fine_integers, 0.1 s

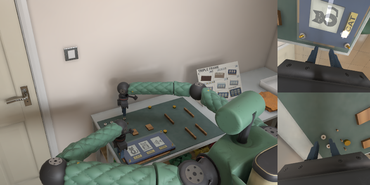R 925 156 70, 0 0 -100, -96 27 0, 33. L 586 338 49, 0 0 -100, -100 1 0, 36. Base. Camera -443 774 1188, 74 -40 -53, -47 -88 1
92454,15572,7028,18961,-25049,-25,3319,58551,33836,4908,-22066,22312,-46,3629,0,0,0

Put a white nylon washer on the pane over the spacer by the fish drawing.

92473,15379,4738,18954,-25040,-27,3319,58569,33833,4887,-22070,22318,-52,3629,-3,-5,-5
